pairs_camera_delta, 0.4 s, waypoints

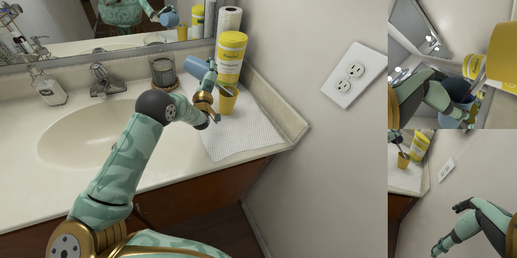R 363 70 178, 0 63 77, 47 -68 56, 81, tips 13 -10 103, 18 89 104, 3 90 105. L 43 -201 592, -15 -60 79, -40 76 51, 65, tips 13 0 105, 17 -77 106, 3 -77 105. Camera 1294, 0 -63 -77

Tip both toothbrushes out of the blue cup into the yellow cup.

R: position x=+0 y=+0 z=+0 rotation rx=+0.0 ry=+0.0 rz=+0.0 | L: position x=+14 y=+0 z=-11 rotation rx=+6.2 ry=-9.2 rz=+7.6 grip=-14 thumb thumb_x=-1 thumb_y=-12 thumb_z=+1 index index_x=+1 index_y=+7 index_z=+1 middle middle_x=+0 middle_y=+4 middle_z=+0
